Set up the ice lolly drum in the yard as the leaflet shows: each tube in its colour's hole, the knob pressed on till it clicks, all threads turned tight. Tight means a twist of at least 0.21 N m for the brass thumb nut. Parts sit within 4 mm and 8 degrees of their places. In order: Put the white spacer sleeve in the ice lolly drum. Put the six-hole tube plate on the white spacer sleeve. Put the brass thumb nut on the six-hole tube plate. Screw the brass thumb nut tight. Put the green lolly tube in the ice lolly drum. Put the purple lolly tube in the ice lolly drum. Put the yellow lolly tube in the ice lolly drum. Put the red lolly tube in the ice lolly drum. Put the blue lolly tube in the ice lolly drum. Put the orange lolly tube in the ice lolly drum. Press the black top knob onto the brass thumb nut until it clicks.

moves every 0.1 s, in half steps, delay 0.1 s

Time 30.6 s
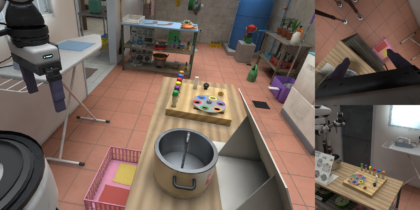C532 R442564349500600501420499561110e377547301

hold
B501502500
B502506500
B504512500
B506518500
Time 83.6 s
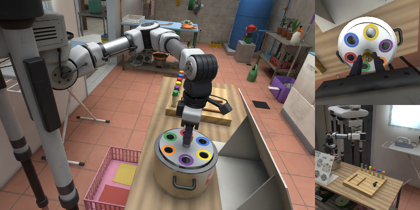C532 R530603367500600500464500407030e497546450

R501502498498616499500
R501502498498614501500
R501504498498614501500
R501504498498614501500
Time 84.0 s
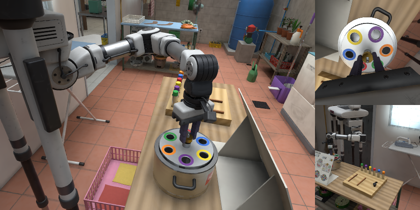C532 R530603366500600500407500462029e497550450

R499504498498614501500
R499504498498614501500
R499504498498614501500e504526499
R499504498498614501500
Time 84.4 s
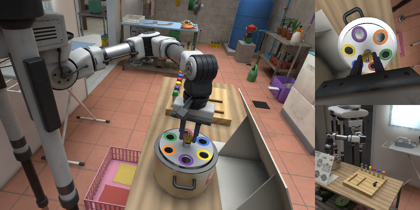C532 R530603366501600500409501540029e498554450

R499504496499614502500
R499504498499616502500
R499504498499616502500
R499504498500614500500e499488498
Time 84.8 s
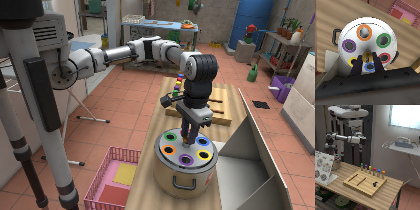C532 R530603366501600500466501594029e499558450

R499504498500614500500
R499504498500610500500
R499504498500592500500
R499504498501568502512
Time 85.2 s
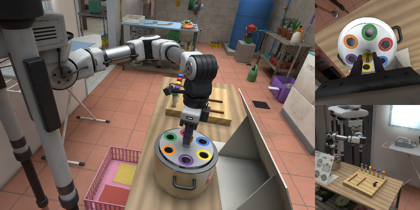C532 R530603366501600500544500590029e498557450

R499504498501538502500
hold
hold
R500500500500496500500
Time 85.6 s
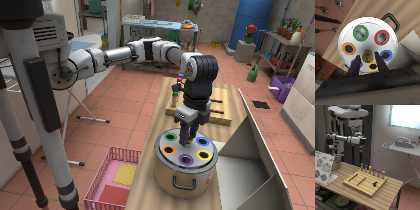C532 R530604366500600500570500572041e499558450

R500498500500478500500
R500500500500454500500
R500500500500424500500
R500500500500402500500
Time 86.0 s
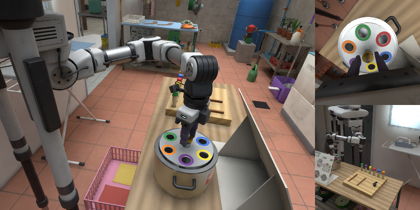C532 R530604366500600500557500582041e499557450

R500498500500390500500
R500500500500388500500
R500500500500388500500
R500500500500388500500
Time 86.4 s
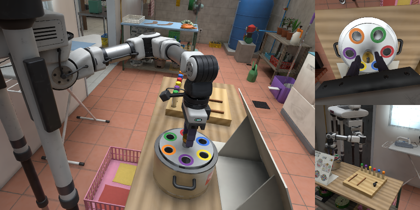C532 R530604366500600499486501599041e498554450

R500498500500388500500
R500500500500388500500
R502500499500388500500e498484499
R500500500500388500500
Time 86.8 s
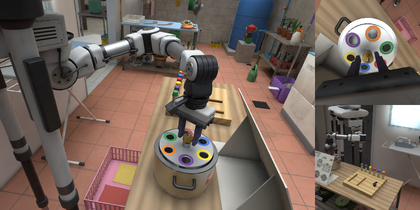C532 R530604366500600499419500559041e497549450

R500500500500388500500
R500500500500388500500
R500500500500388500500
R502498499500386500500
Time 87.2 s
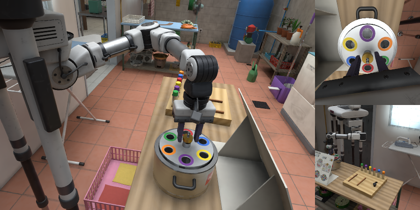C532 R530604366500600499401500483041e496545450

R500498500500386500500
R500500500500388500500e495480497
R500500500500388500500
R500500500500388500500
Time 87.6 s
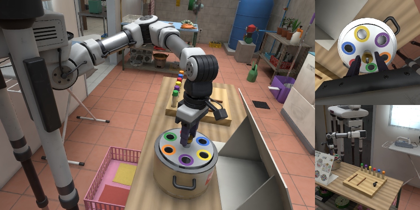C532 R530604366500600500445500417041e495539450

R500500500500388500500e494476495
R500500500500388500500e500502500
R500500500500388500500
R500500500500388500500e498492499
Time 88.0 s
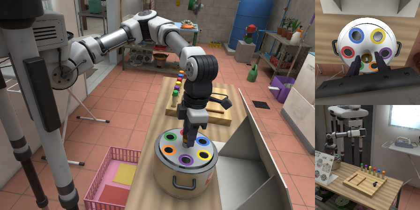C532 R530604366500600500522500402041e494536449

R500498500500388500500e502506501
R500500500500392500500
R500500500500410500500
R500500500500434500500e497488497
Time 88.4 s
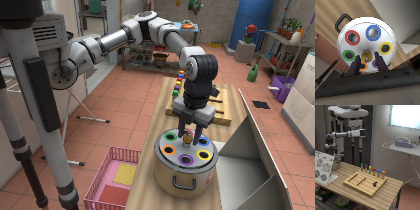C532 R530604366500600499585499447041e494536449

R499500498500464500500
hold
hold
R500500500500500500479
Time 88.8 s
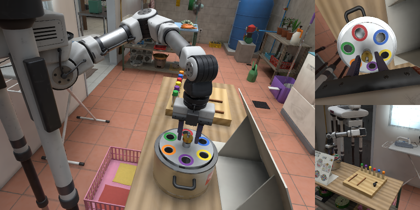C532 R530604366500600500597500476041e494534448

hold
hold
hold
hold
hold
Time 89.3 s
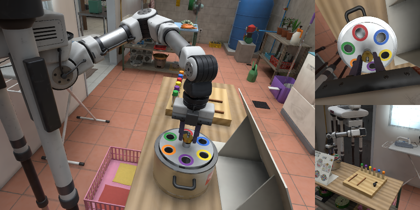C532 R530604366500600500597500476031e494534448

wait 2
R502500499500524500500
R502500499500550500500
R502500499500578500500
R502500499500598500500
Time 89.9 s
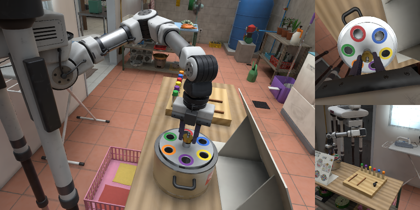C532 R530604366500600500592500460031e494535449

R502500499500610500500
R504500499500614500500
R504500499500614500500
R504500499500614500500
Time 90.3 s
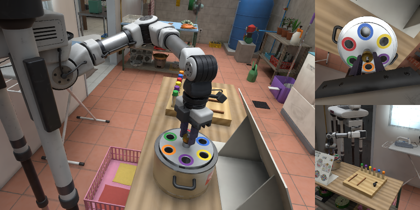C532 R530604366500600500541500409031e495540450

R504500499499614498500
R503500497499614498500e507532502
R503500497498614501500
R503500497498614501500
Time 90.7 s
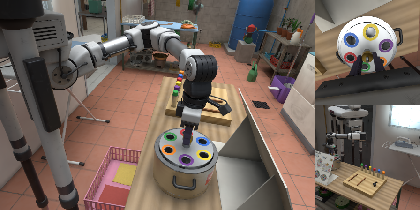C532 R530604367500600500463500407031e496546451

R503502495498614499500
R503502495498614499500
R503502495498616501500
R502502493498616501500
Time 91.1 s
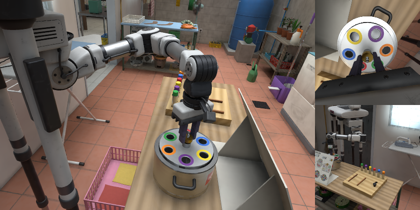C532 R530604367500600500408500462031e497550451

R500502494498614501500
R500502494498614501500
R498502494498614501500
R498502494499614502500e505524496
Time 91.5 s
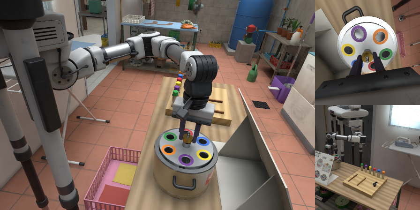C532 R531604367501600500409501541031e498554451

R498502494499614502500
R496502495499616502500
R496502495499616502500
R496502495499614502500
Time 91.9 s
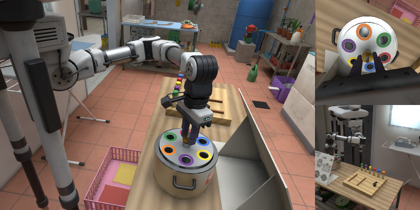C532 R531604367501600500466500594031e498558450

R497502497501614502500e499486502
R497502497500610500500
R497502497500592500500
R498502499500568500510
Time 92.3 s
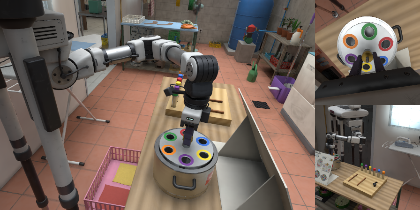C532 R531604366501600500544500590031e499557450

R498502499501538502500
hold
R498502499500504500500
R498500501500498500500
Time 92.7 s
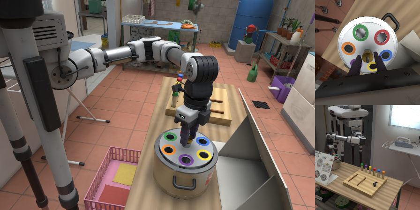C532 R531604366500600500569500572041e499558450

R500500500500478500500
R500500500500454500500
R500500500500424500500
R500498500500402500500
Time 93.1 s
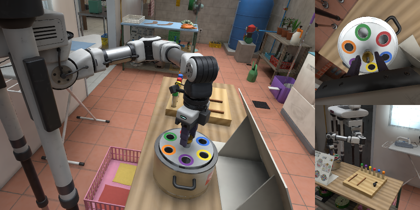C532 R530604366500600500557500582041e499557450

R500498500500390500500
R500500500500388500500
R500500500500388500500
R501500502500388500500
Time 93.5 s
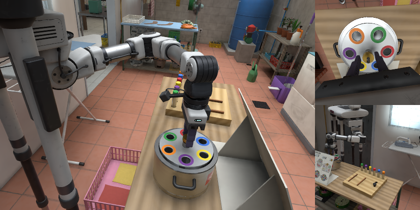C532 R530604366500600500487500599041e498553450

R500500500500386500500
R500500500500386500500
R502500499500388500500
R500500500500388500500
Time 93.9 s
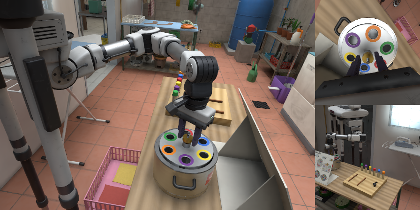C532 R530604366500600500419500559041e497549450

R500498500500388500500
R500498500500388500500e496484499
R502500499499388498500
R500500500500388500500
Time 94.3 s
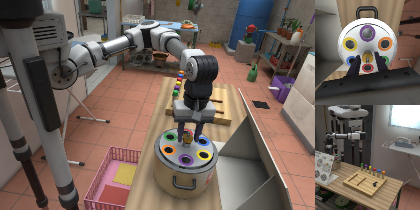C532 R530604366500600500402500482041e496544450

R500498500500388500500
R500500500500388500500
R500500500500388500500
R500500500500388500500
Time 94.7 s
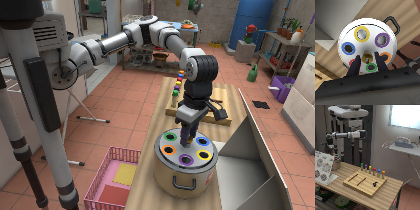C532 R530604366500600500445500417041e495539449

R500500500500388500500e498492499
R500500500500388500500e501508504
R500500500500388500500
R500500500500388500500e500498500
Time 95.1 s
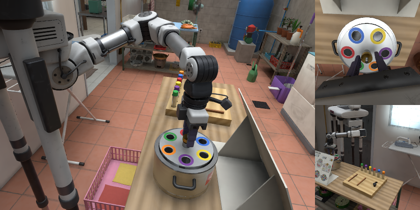C532 R530604366500600500522500402041e494536449

R499500498500388500500e501504502
R500500500500392500500
R500500500500410500500e495484497
R500498500500434500500
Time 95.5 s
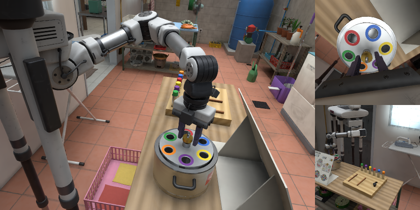C532 R530604366500600500585499447041e494535449

R500500500500464500500
hold
hold
R500500500500500500480
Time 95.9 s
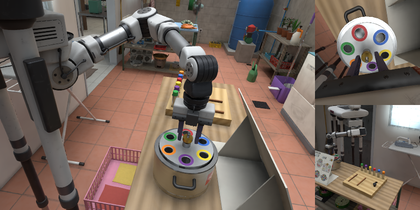C532 R530604366500600500597499476041e493533448

hold
hold
hold
hold
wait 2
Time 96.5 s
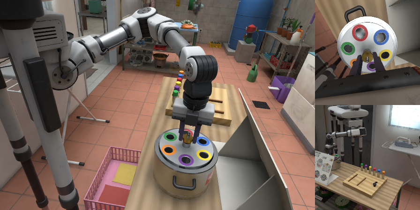C532 R530604366500600500597500476031e493533448

hold
R502500499500522500500
R502500499500548500500
R502500499500578500500
R502500499500600500500
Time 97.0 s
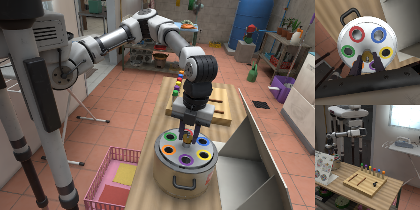C532 R530604366500600500589500455031e494534449

R502500499500612500500
R504500499500614500500
R504500499500614500500
R504502499500614500500e509536503
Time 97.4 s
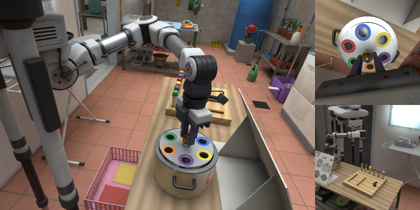C532 R530604366500600500532500405031e495540450

R504502499500614500500
R503502497500614500500
R503502497498614501500
R503502497498614499500
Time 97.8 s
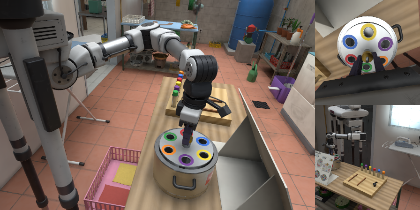C532 R530604367500600500454500411031e496546450

R503502495498614499500
R503502495498614501500
R501502496500614500500
R499502498498612501500
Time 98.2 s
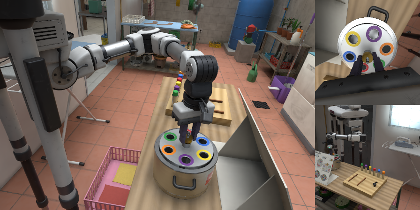C532 R530604366500600500404500472029e497550450

R499502498498612501500
R499502498500614500500e504528501
R499502498500614500500
R499502498500614500500
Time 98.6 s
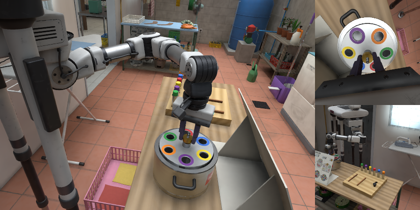C532 R530604366501600500413501550029e498554451

R499502498500614500500
R501502498500614500500
R501502498500614500500
R501502498500614500500
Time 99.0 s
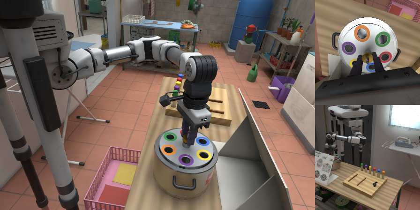C532 R530604366501600500476501597029e498557450

R501502498500614500500e500500500
R501502498500610500500e498484501
R501502498500590500500
R501502498500566500512
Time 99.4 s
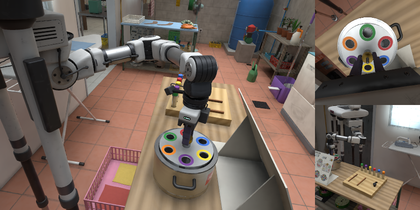C532 R530604367501600500551500586029e498557451

R501502498500538500500
hold
hold
hold
